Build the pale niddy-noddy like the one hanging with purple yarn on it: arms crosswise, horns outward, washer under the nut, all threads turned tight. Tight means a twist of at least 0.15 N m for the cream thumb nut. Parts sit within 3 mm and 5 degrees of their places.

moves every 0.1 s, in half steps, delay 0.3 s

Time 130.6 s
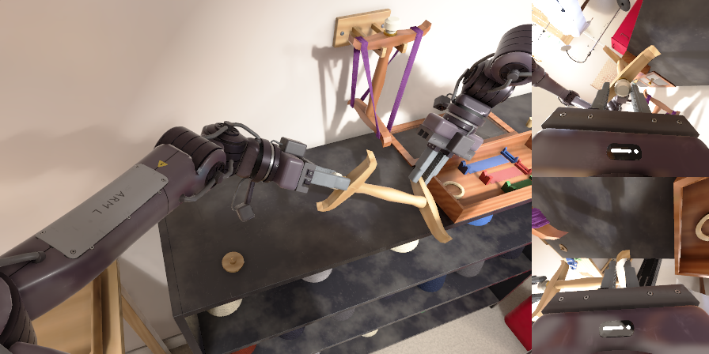C547 R571636369456583465588547500014e653558336 L527614351590543510468547582038e441564267

L501500498406456489500e499518509
L500498496406456489500
L500498496406456489500
L499498497407454490500
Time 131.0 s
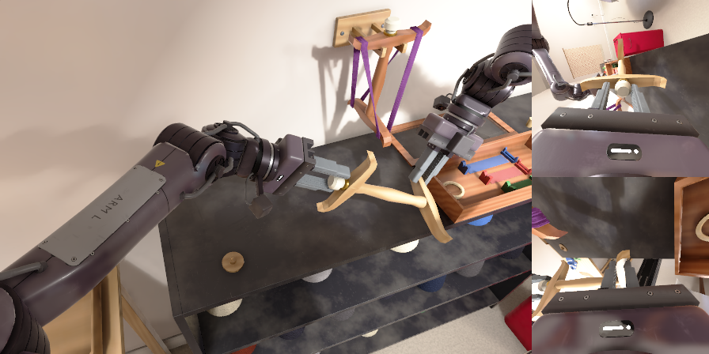C547 R571636369456583465588547500014e653557336 L527614351590543510456588516038e440570267

L501498498407454490500
L502498497406456489500e503516511
L502500497406456489500
L499498497406454489500
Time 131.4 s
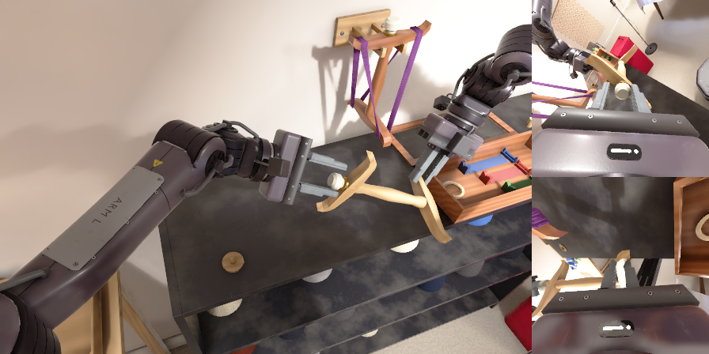C547 R572636369456583465588547500014e653557336 L527614351590543510474570433038e439575267

L499498497406454489500
L499498497407456488500
R499496497 L502500497407456488500e505514508
L500500496406454489500
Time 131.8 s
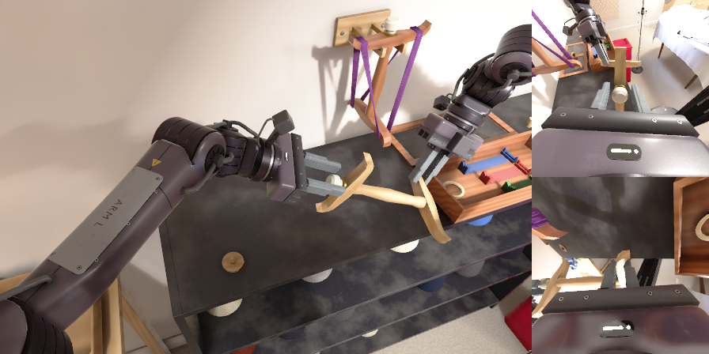C547 R572636369456583465588547500014e653557336 L527614351590543510503516401038e440579268

L500498496406456489500
L500498496406456489500
L499498497410458490462
L500498496439472493500
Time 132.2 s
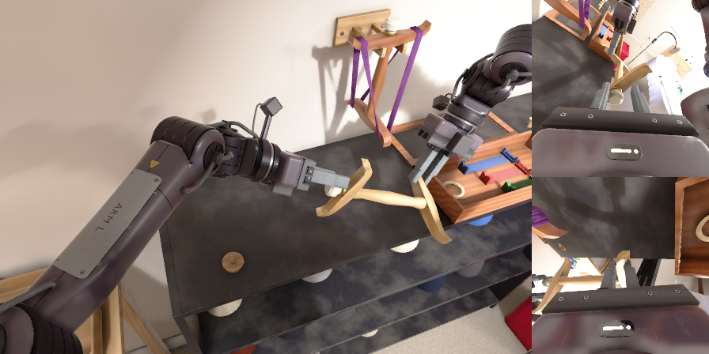C547 R571636369457583465588547501014e653557336 L527614351590543510537441428039e440583268

L500500496472486497500
L500498496489494498500
hold
hold
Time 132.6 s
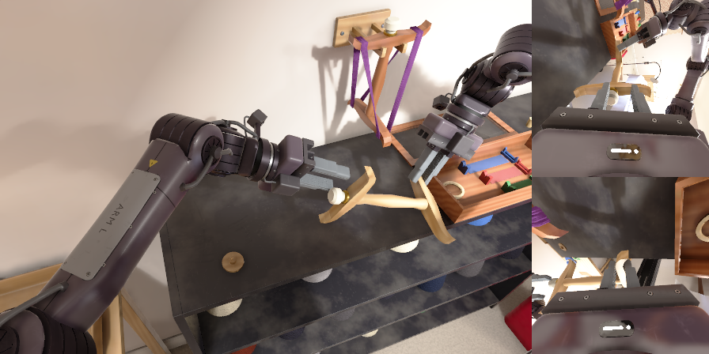C547 R571636369457583465588547501015e653557336 L527614351590543510544413478038e441588269

hold
hold
hold
L502500497
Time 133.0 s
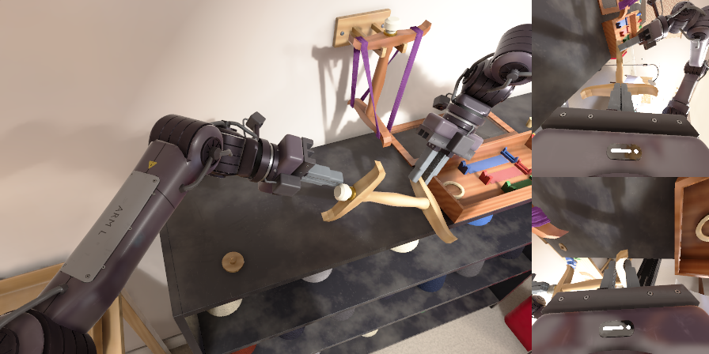C547 R571635369456583465588547501015e653557336 L527614351590543510544412484000e441588269

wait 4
L498498499
L497496501
L497494505
L494494506500500500540
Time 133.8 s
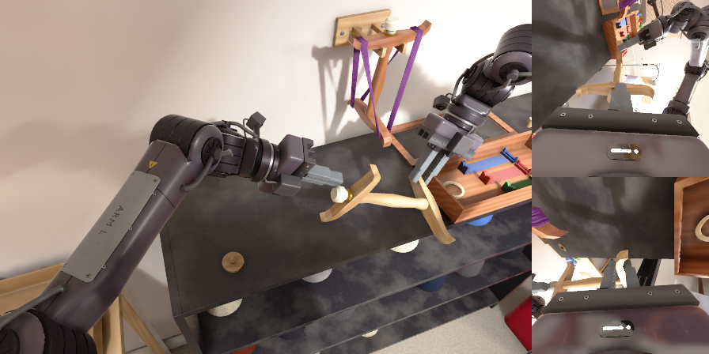C547 R572636369456583465588547501015e653557336 L527614351590543510544412484000e441588269

L491494504500500500540
L488492500500502500540
L485490493500502500540
L483490490500500500540
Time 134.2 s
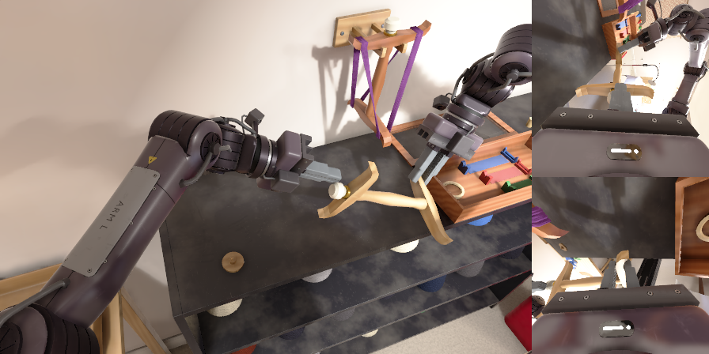C547 R571635369456583465588547501015e653557336 L526613353590543510544412483000e442588270

L483490490500500500537
L486492492
L493496496
hold
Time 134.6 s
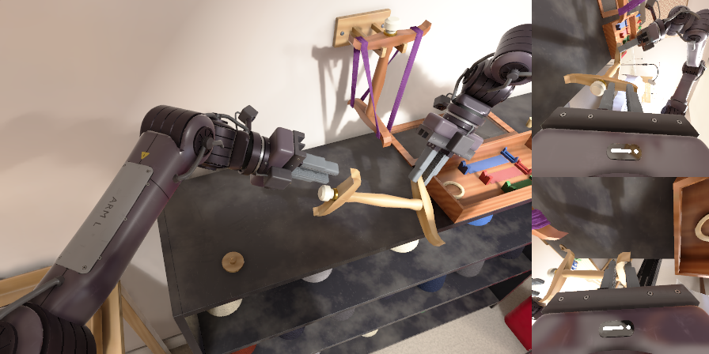C547 R571636369456583465588547500015e653557336 L523611353590543510544412483028e441586269

hold
hold
L497488501506502506494
L495476504513504513500
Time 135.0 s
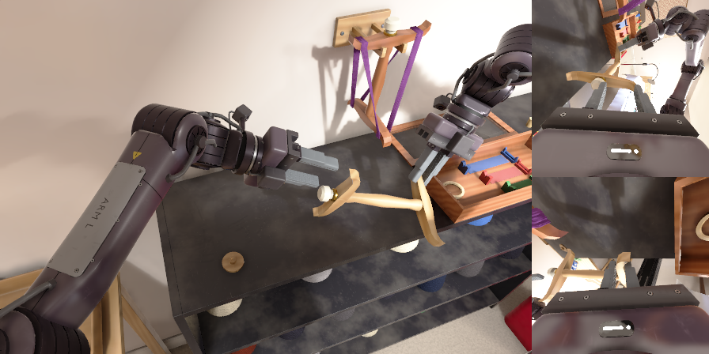C547 R571635369456583465588547500015e653557336 L521611352590543509544412483050e441586269

L500460512525508525500
L508452517533514534500e517430534
L529452522539520543500
L548460525542526549500
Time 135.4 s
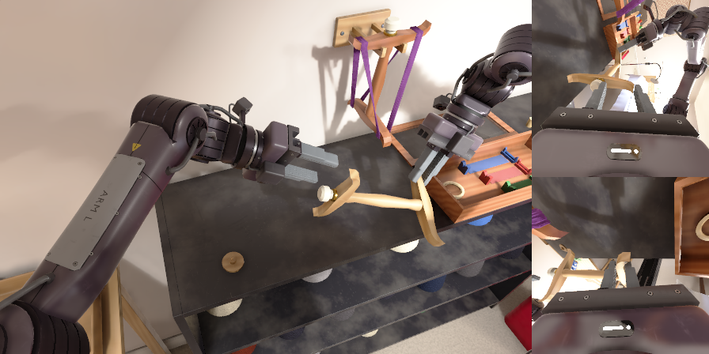C547 R571636369456583465588547500015e653557336 L520608353588546510547415479045e441583270

L562478521540530553500
L569494514538532553500
L567512506535536554500
L559526499532538555500
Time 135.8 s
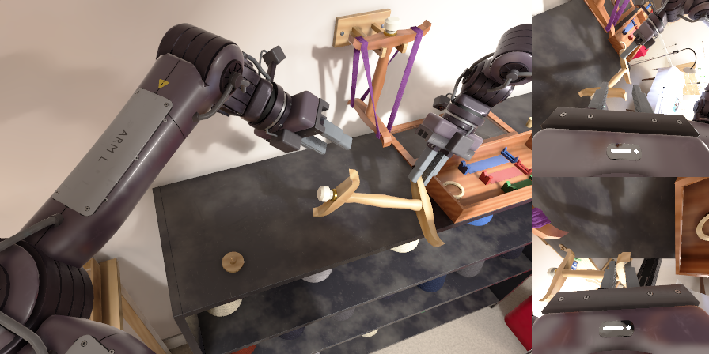C547 R571635369456583465588547500015e653557336 L526599358572568515564443449044e447567278

L548538490528540554500
L538546483520542555500e583436529
L521556478515544556500e586434520
L508560472512544554500e583452518
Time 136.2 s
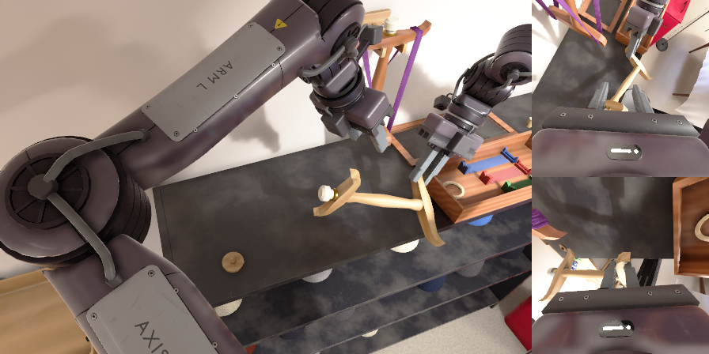C547 R572636369456583465588547500015e653557336 L540601361544588520560488421044e462552290

L498562468506542551500e577462512
L490556470505538545500e576464506
L489540477502526534500e556478504
L492524483501516522500e536494506
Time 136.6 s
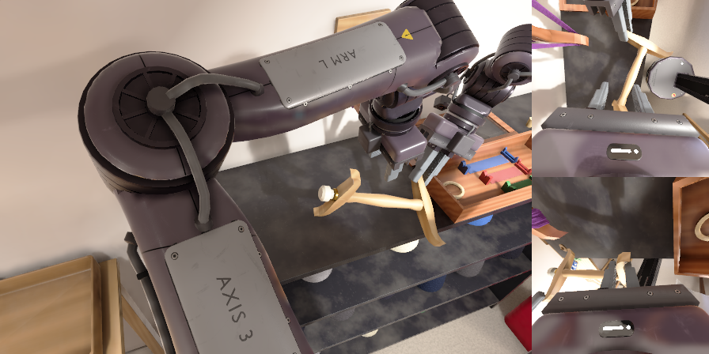C547 R572636369456583465588547500015e653557336 L546612358515596522534516407044e480539295

L495512490e516500505
hold
L498498496500500500500
hold
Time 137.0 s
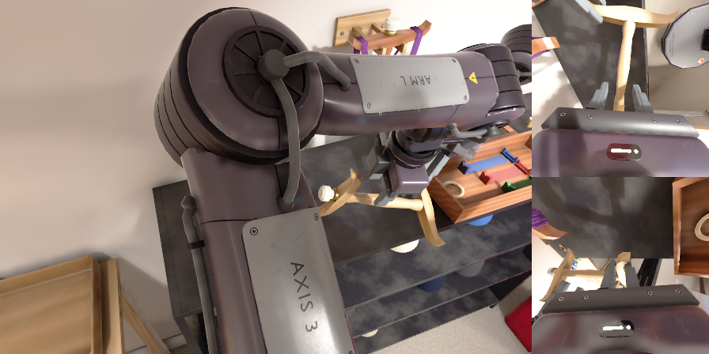C547 R572636369456583465588547500015e653557336 L545623352490596524502525403044e492534296

L499500497
L498506499
L497514501
L496522502
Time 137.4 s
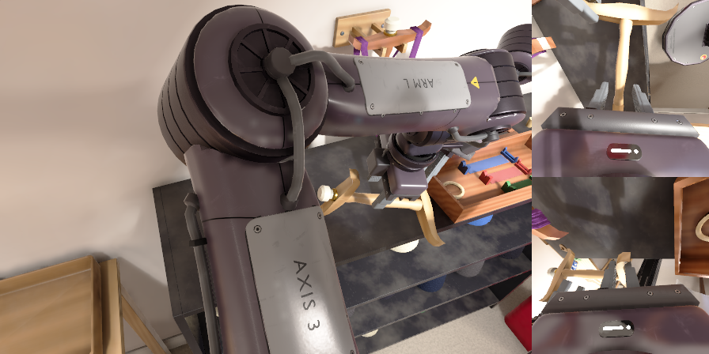C547 R571636369456583465588547500015e653557336 L544623352489596524501525403044e492533296

L495530504498502499500
L495530504
L496528502
L497520501
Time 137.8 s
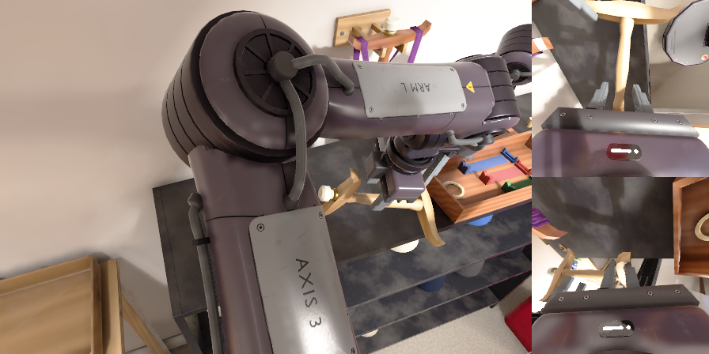C547 R572636369456583465588547500015e653557336 L544627353489596524501525403044e492535297

L498510499
L498504499
hold
hold
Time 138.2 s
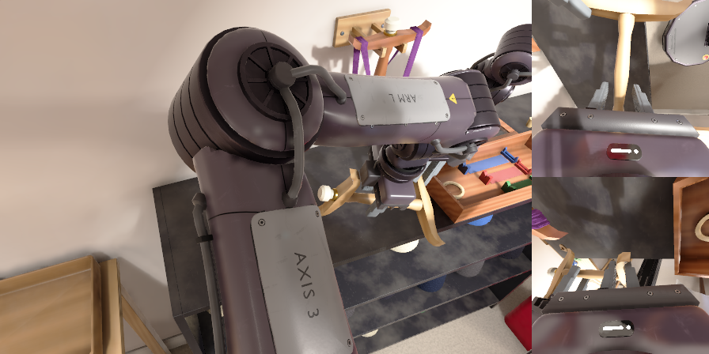C547 R572636369456583465588547500015e653557336 L543633354490597524500524403044e492539299

L498498496500500500460
L498498496500500500460
L498498496500500500460
hold
L500498496500500500468
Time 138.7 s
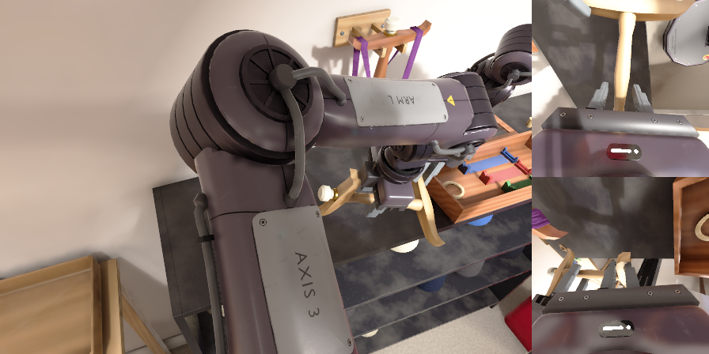C547 R572636369456583465588547500015e653557336 L543634355490597524500524403044e492539300

hold
hold
hold
hold
hold
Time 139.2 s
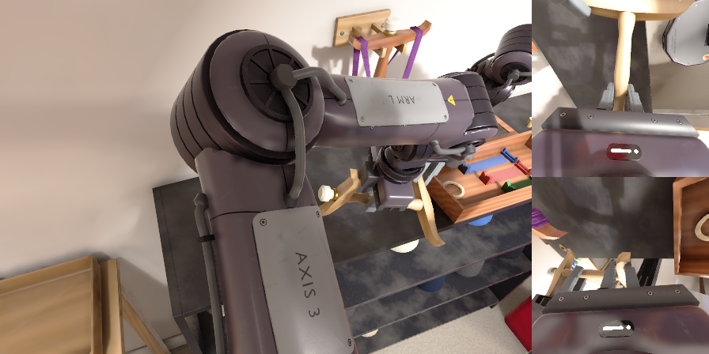C547 R572636369456583465588547500015e653557336 L543633355490597523500523403022e492539300

hold
hold
hold
L498498496
hold
hold
R498498496500500500517
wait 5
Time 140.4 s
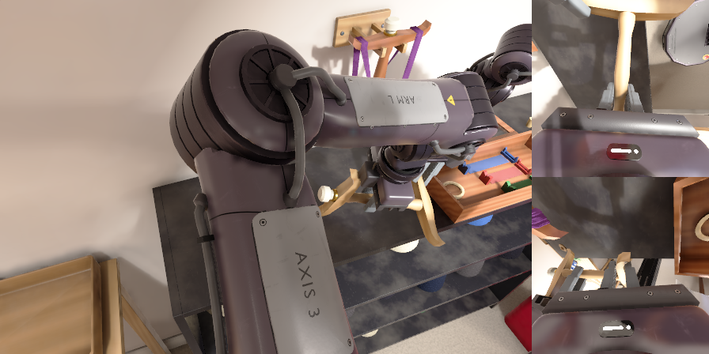C547 R572636369456583465589546500015e653557337 L543633355490597523500523403022e492539300

hold
hold
R503490499500500500504
R510480504
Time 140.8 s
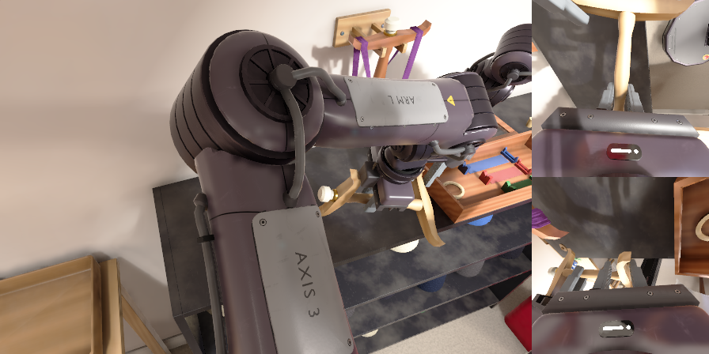C547 R571635369456583465588547500032e653557337 L543634355490597523500523403022e492539300

R516470508
R517464510
R514468508
R510476506 L498498496
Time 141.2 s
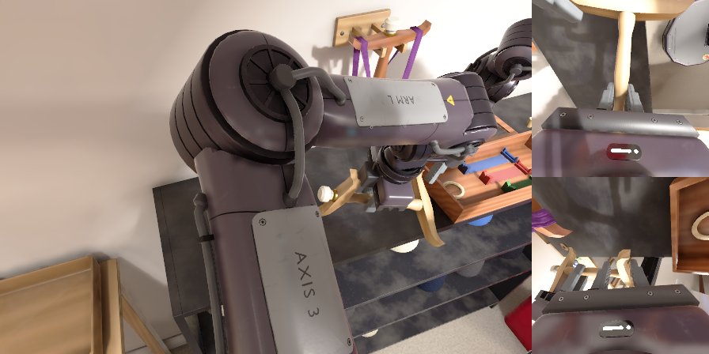C547 R573633370456583465588547500036e653557336 L543634355490597523500523403022e492539300

L495500497500508500500
R499496497 L490500496498518503500
L483502497494534506500
L478506498491548506500
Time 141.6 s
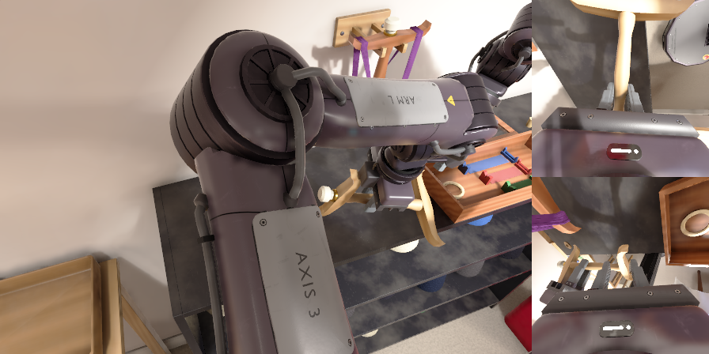C547 R576627373456583465588547500036e653554335 L543634355490597523499523403022e492539300

L473508498490560508500e490490489
L471506498489568510500e495486490
L473504502489574510500e496488491
L475504503490574508500e498490492
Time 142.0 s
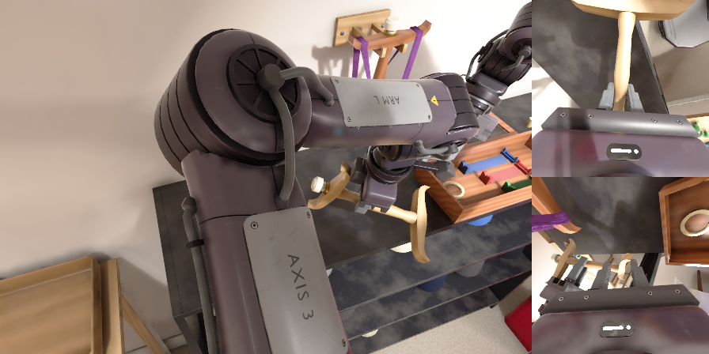C547 R576627373456583465588547500036e653554335 L539635355492598521469518406022e490538298

R497498493502500501500 L476502504490574508500e501490494
R491498488503498502510 L478502505491576506500e505490496
R482500472506496506500 L479502504492576505500
R469498458510492511500 L479500504492574505500
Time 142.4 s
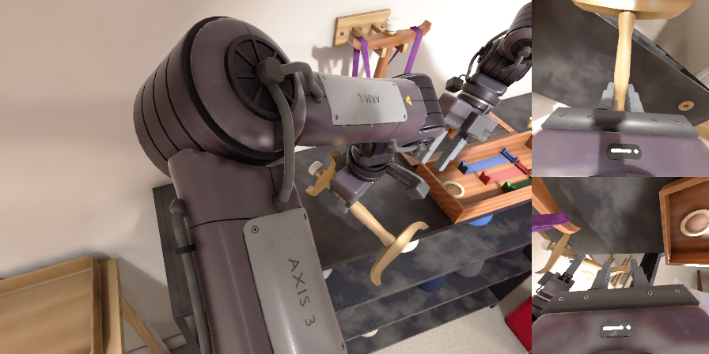C547 R576627373456583465588547500036e653554335 L534637356496599516423507436022e489535296

R457496441518486516500 L480498506494574506500
R444496431526482523500 L481498507495574504500e502504504
R441496431533478527500 L481500505495574501500e488518509
R443494440538474530500 L479500504495574501500e488518509
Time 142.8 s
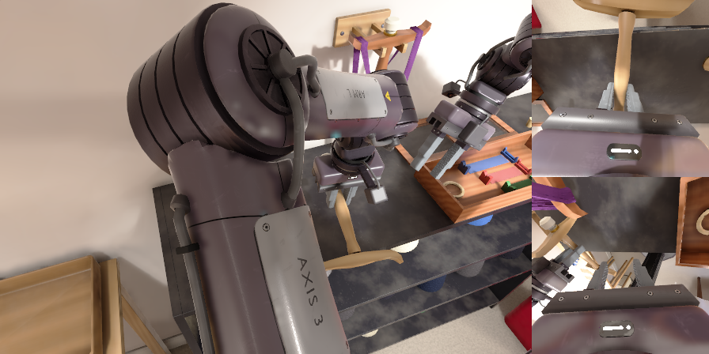C547 R572627368453582467586551505046e657556333 L530638358499599511402501481022e489533294

R451494454542472531500 L481500505496574500500e490516508
R460494469547472531500 L481500505497576498500e489520510
R468494483551474529500 L481500505497576498500e487522511
R475494494553474528500 L479500504498576499500e488522512
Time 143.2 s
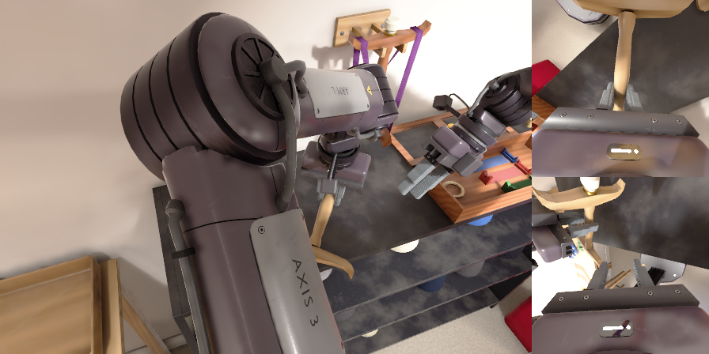C547 R559626353441578480569562537046e665561328 L525638360503600506410500544022e488534295

R479496504555474524500 L478500501499576497500e493516507
R481500507556476523500 L478500501500576496500e494514506
R481504507560478520500 L477500500499576495500e492518509
R481506507561480519500 L477502500500574493500e494520510
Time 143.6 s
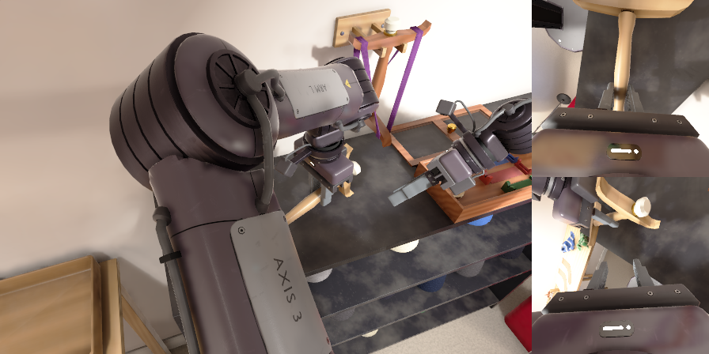C547 R552625350428569495545552572046e671566323 L521638361506600501449502586022e484538296

R480508506561482516500 L478504498501570494500e498514508
R480512506563484512500 L479506496501562494500e505508508
R478514501564488511500e499526506 L485510498500548496500
R476516497562490510500e494534513 L489516498501532498500
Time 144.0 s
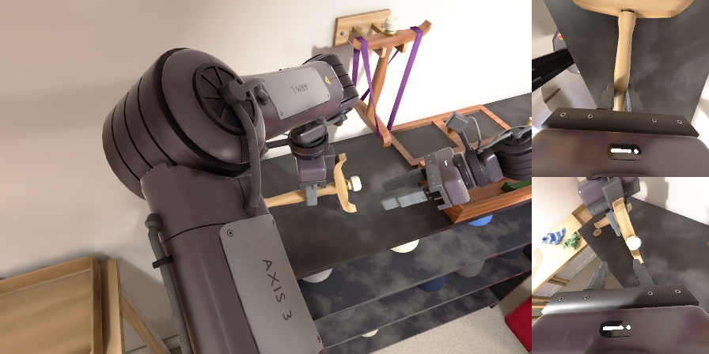C547 R548627353418556511526519595046e675571319 L516639362510599496504504600022e482541297

R476516493555492506500 L495518497501514498500
R479514492549494504500 L498518496501504498500
R484510492536494503500 L498514496
R489506495522496502500 L498508496
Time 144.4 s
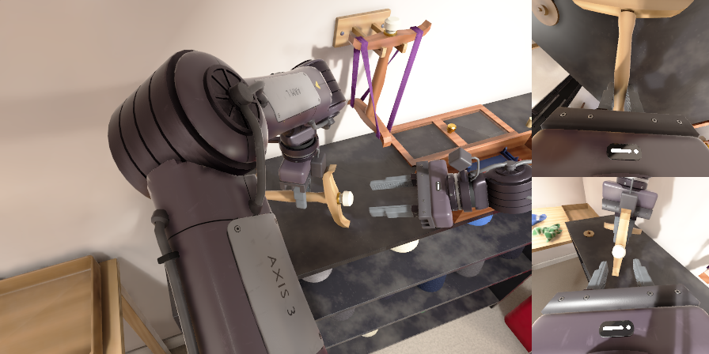C547 R543630354413541526517475595046e675576320 L514642362511599493535503594022e482541298

L499502497
hold
R500498496
hold
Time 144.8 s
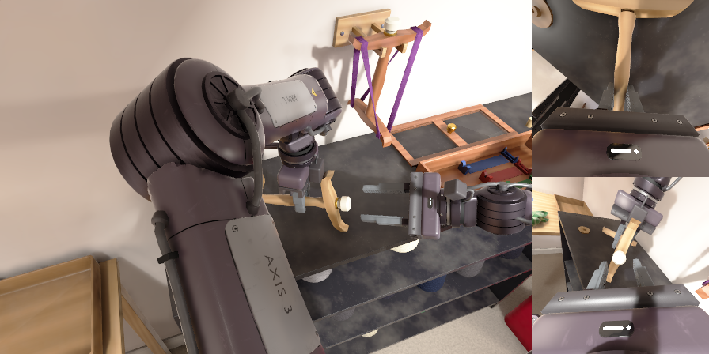C547 R540633353411532532515454588046e672580323 L513646362512599493536503593022e482543299

R498500496502500501494
R491502499
R483504501
R475508503
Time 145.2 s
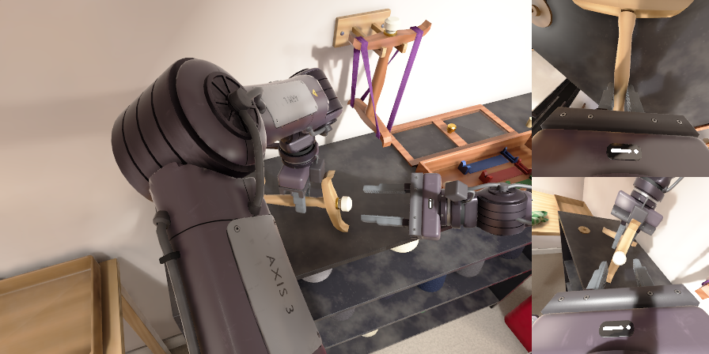C547 R540632353411532532515454587046e672580323 L514646362512599493535503593022e482543299

R468512506
R470512507
R474508505502502501500
R482504503
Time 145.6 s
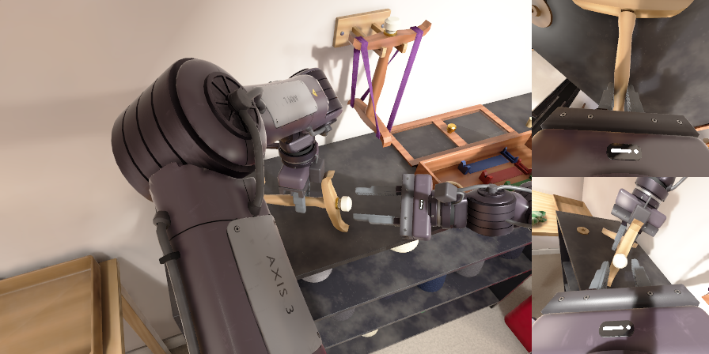C547 R536634354411532532515453587040e668580327 L513646362512599493535503593022e482543299

R489502498
R495500497
hold
hold
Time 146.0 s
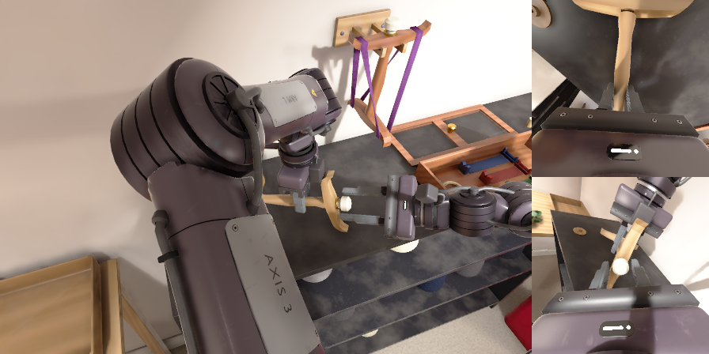C547 R531636356411531533516453587040e663582333 L513646362512599493535503593022e482543299

R499498497500500500460
hold
hold
R499500497
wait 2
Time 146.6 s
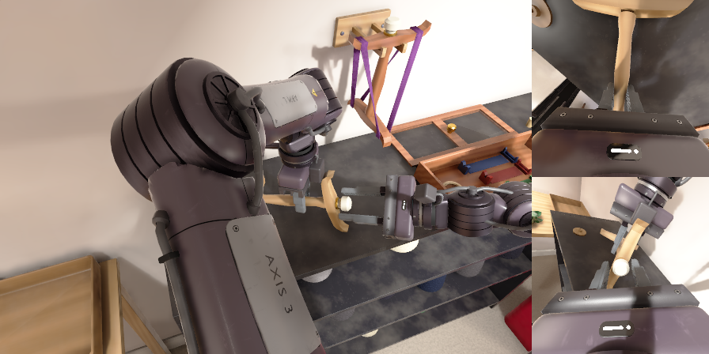C547 R531636356411531533516453587040e662582333 L513646362512599493535503593022e482543299

hold
hold
R499498497461512514500
R499498497420526528500
R498498496407532533500
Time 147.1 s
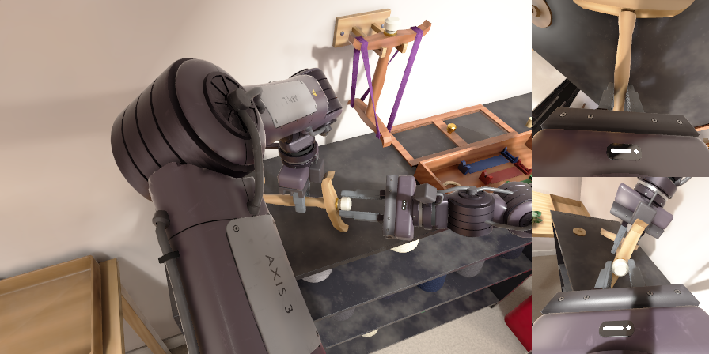C547 R531636356411531533516453587027e662582333 L513646362512599493535503593022e482543299

R499500495407532533500
R498500496406532534500
R498498496406532534500e500506500
R499498497406534534500
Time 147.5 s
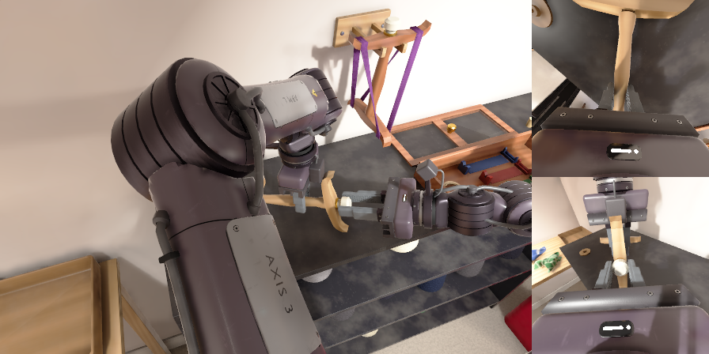C547 R531636356411531533537511592027e663584332 L513646362512599493535503593022e482543299

R499498497406534534500
R498498496406532534500
R498498496406532534500
R499498497406532534500e496502502
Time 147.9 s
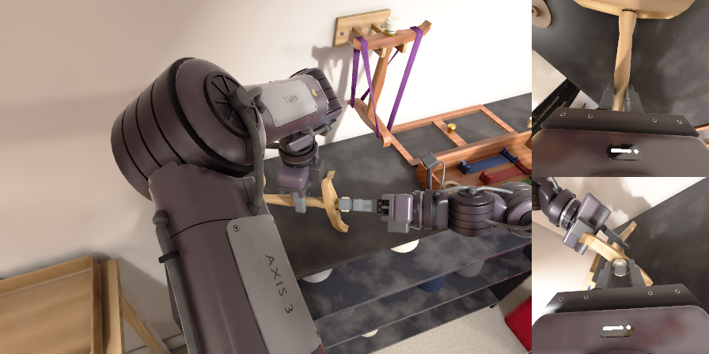C547 R531636356411531533544575549027e664586331 L513646362512599493536503593022e482543299

R499498497406532534500
R498498496407532533500
R498500496406532534500
R499500497406532534500
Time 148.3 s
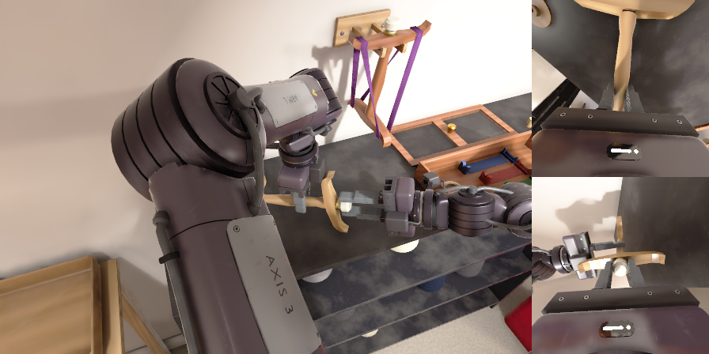C547 R531636356411531533524594476027e665588330 L514646362512599493535503593022e482543299

R499498497406532534500
R499498497405532533500
R498498496405532533500e499502502
R498500496406532534500
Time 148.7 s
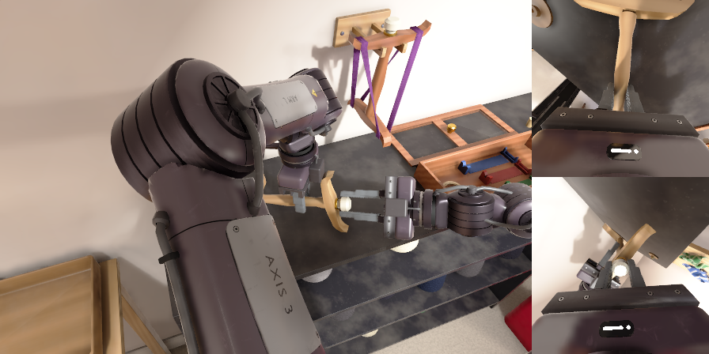C547 R531636356411531533489556418027e665590329 L513646362512599493535503593022e482543299

R498500496406532534500
R499500497406532534500
R500498496406532534500
R500498496406532534500
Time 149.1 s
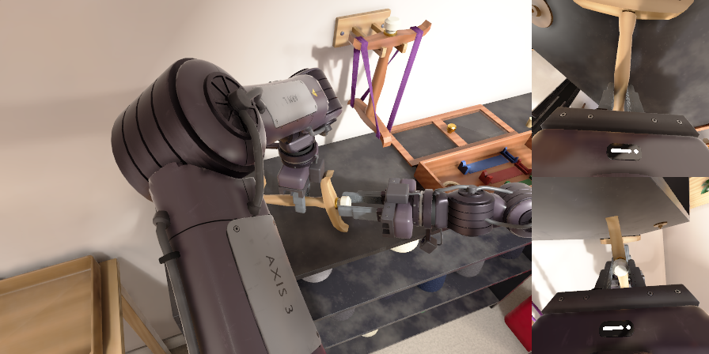C547 R531636356411531533461483409027e666592328 L513646362512599493535503594022e482543299

R498498496406532534500e496504502
R498498496406532534500
R498498496411530530514
R499498497440520522500
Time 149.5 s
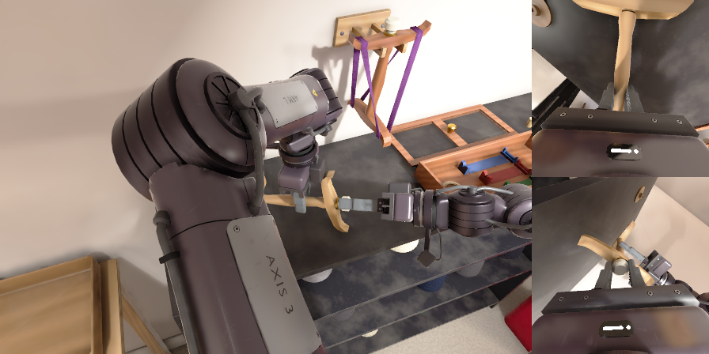C547 R531636356411531533457421456027e667594327 L514646362512599493535503593022e482543299

R499500497472510511500
R499500497491504504500
hold
hold
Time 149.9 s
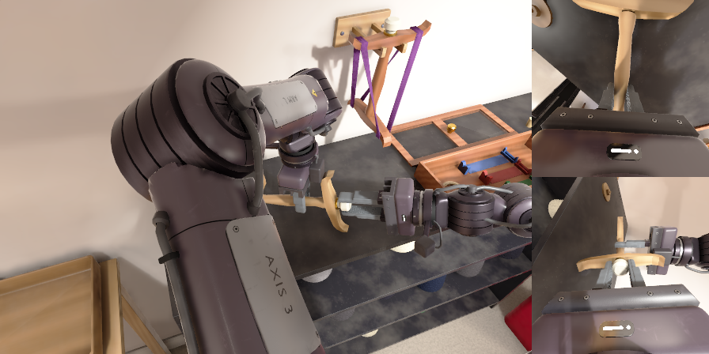C547 R531636356411531533471405512027e667595326 L513646362512599493535503593022e482543299

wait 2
R499498497539486486500
R499498497576472471500
R499498497590468468500e495490509
R498498496591468466500
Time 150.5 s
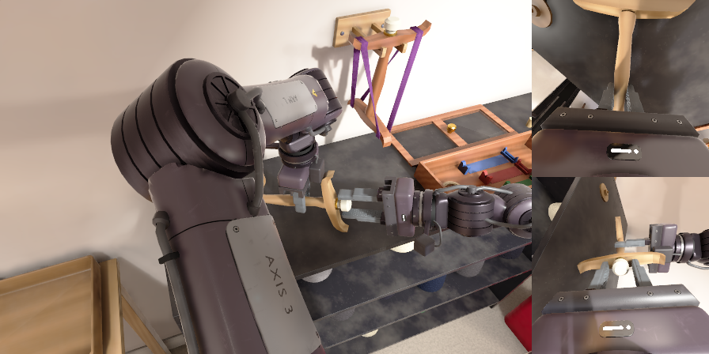C547 R531636356411531533472405514041e667595326 L513646362512599493535503593022e482543299

R498498496591470466500
R499500495591468466500
R500500496593468467500
R501498498593468467500e493490507
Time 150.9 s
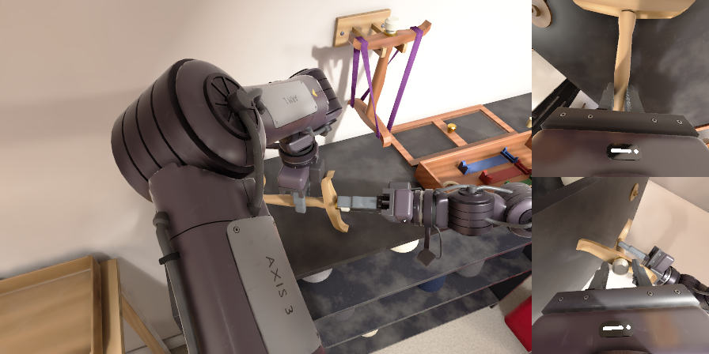C547 R531636356411531532457420458041e666594327 L513646362512599493535503593022e482544299

R499498497591468466500
R498498496591468466500
R498500496591470466500
R499498497590470468500e492490509
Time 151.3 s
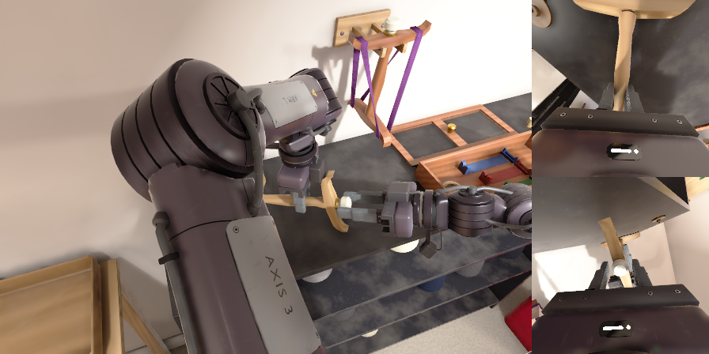C547 R531636356411531533463489408041e666592328 L513646362512599493535503593022e482543299

R499498497591468469500
R499498497593468467500
R499498497591468466500
R499498497591468466500
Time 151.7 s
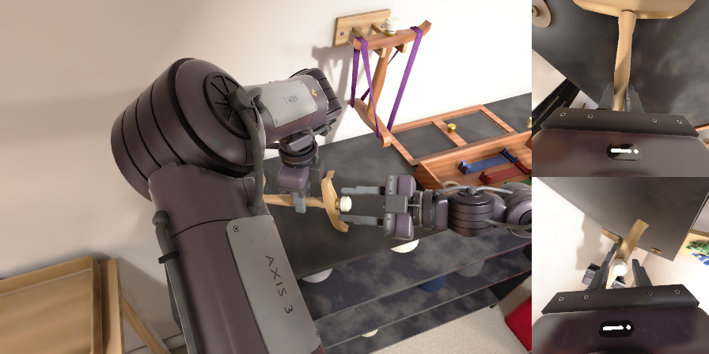C547 R531636356411531533490558419041e665590329 L513646362512599493535503593022e482543299

R499500497591468466500e492488509
R498498496593470467500
R498498496593470467500
R499500495591468466500
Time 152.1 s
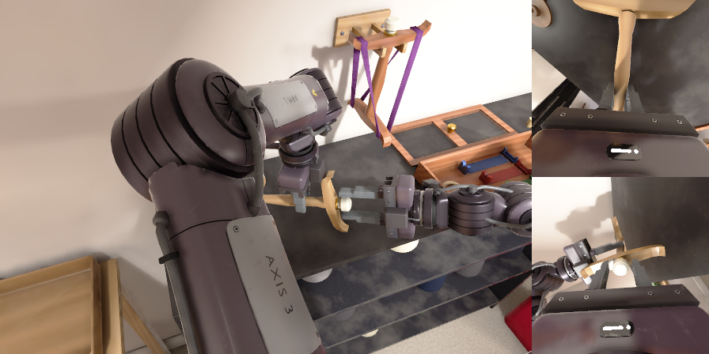C547 R531636356411531532524594476041e665589330 L513646362512599493535503593022e482543299

R499498497591468466500
R499498497591468466500e492486509
R499498497591468466500
R498498496593468467500
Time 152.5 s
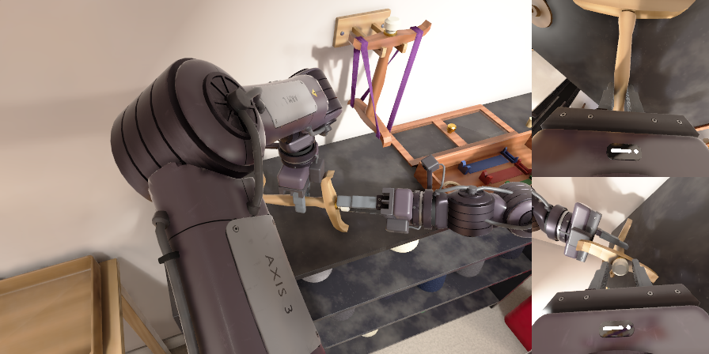C547 R531636356411531533544576547041e664587331 L513646362512599493535503593022e482543299

R498500496593468467500
R499500497591468466500e489486510
R499498497591468466500
R499498497586470470460
